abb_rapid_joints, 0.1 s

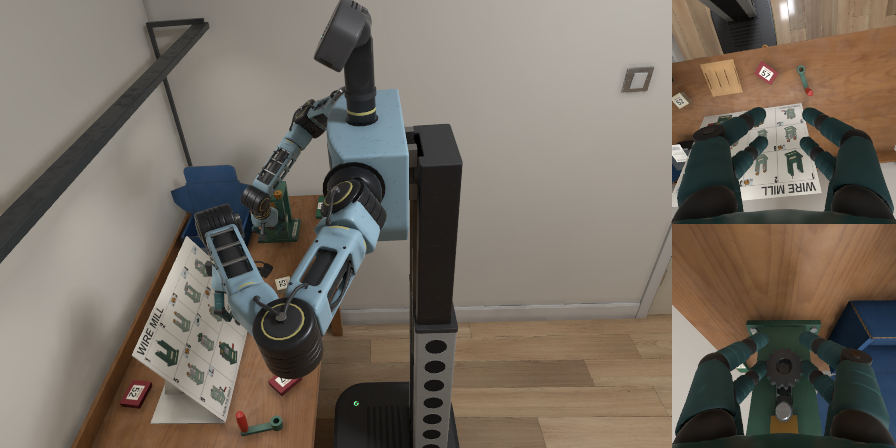R joints 49 54 -91 97 41 -85 57, 389 -363 902, 0 -50 -87, 100 0 0, 31, tips 18 -24 131, 19 24 131, -19 25 131, -19 -26 131. L joints 60 74 -62 139 -96 96 144, 330 236 1141, -1 0 -100, 16 99 0, 37, tips 19 27 131, 19 -26 131, -19 -26 131, -19 26 131. Torso joints 888. Base. Camera 32 973 1897, 8 -80 -59, -100 -4 -8
T_ROB_R: MoveAbsJ [49.4,54.1,-91.2,97.4,41.0,-85.1,57.5], vmax, fine, tool0;
T_ROB_R: g_MoveTo 31.0;
T_ROB_R: Set_thumb [18.2,-23.6,131.0];
T_ROB_R: Set_index [18.6,23.5,130.9];
T_ROB_R: Set_middle [-18.6,25.3,131.3];
T_ROB_R: Set_ring [-18.6,-25.5,131.3];
T_ROB_L: MoveAbsJ [59.8,73.6,-62.0,138.7,-96.2,95.7,143.5], vmax, fine, tool0;
T_ROB_L: g_MoveTo 37.0;
T_ROB_L: Set_thumb [18.6,26.7,131.3];
T_ROB_L: Set_index [18.6,-26.5,131.1];
T_ROB_L: Set_middle [-18.6,-26.3,131.4];
T_ROB_L: Set_ring [-18.6,26.4,130.9];
Set_torso [887.8];
Set_base [0.0,0.0,0.0];

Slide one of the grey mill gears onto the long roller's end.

T_ROB_R: MoveAbsJ [49.3,54.2,-91.3,97.4,40.9,-85.0,57.4], vmax, fine, tool0;
T_ROB_R: g_MoveTo 31.3;
T_ROB_R: Set_thumb [18.2,-23.8,131.1];
T_ROB_R: Set_index [18.6,23.8,131.0];
T_ROB_R: Set_middle [-18.6,-13.5,112.4];
T_ROB_R: Set_ring [-18.6,13.5,112.3];
T_ROB_L: g_MoveTo 37.3;
T_ROB_L: Set_index [18.6,-26.1,130.8];
T_ROB_L: Set_middle [-18.6,-26.6,131.5];
T_ROB_L: Set_ring [-18.6,25.6,131.4];
